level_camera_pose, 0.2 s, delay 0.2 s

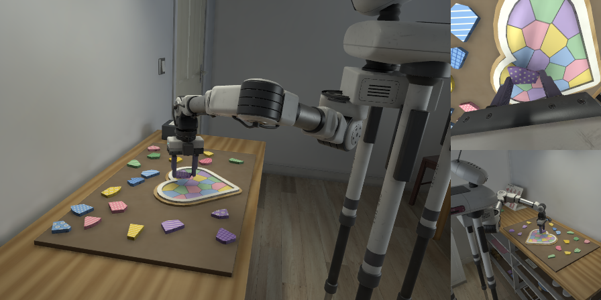R -106 443 1007, -2 100 -1, 94 2 34, 55. Base. Camera 1332, 2 33 94, 100 -7 0
R474611502498600499594502534055 B500500500

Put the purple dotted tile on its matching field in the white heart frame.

R486613523499600500598501478050
